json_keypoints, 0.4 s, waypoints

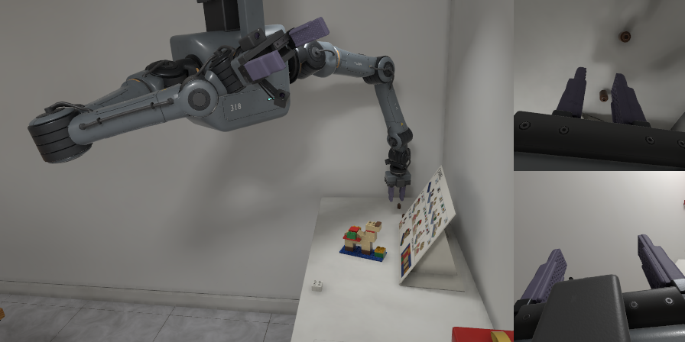R 583 -264 808, 97 -3 23, 6 -93 -36, 94. L 65 696 81, -13 10 -99, 61 79 -1, 34. Base. Camera 1076 -701 848, -78 53 -34, 59 80 -10
{"right": {"points": [466.3, -261.0, 780.2, 579.7, -211.2, 828.2, 586.5, -317.2, 786.9]}, "left": {"points": [80.8, 683.9, 199.1, 81.3, 717.0, 80.6, 48.2, 674.2, 80.9]}, "base": [0.0, 0.0, 0.000]}

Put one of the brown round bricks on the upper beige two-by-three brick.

{"right": {"points": [466.3, -261.1, 780.3, 579.7, -211.2, 828.3, 586.4, -317.3, 787.0]}, "left": {"points": [53.8, 734.6, 168.9, 58.9, 769.7, 51.1, 17.9, 734.3, 51.3]}, "base": [0.0, -0.3, 0.000]}
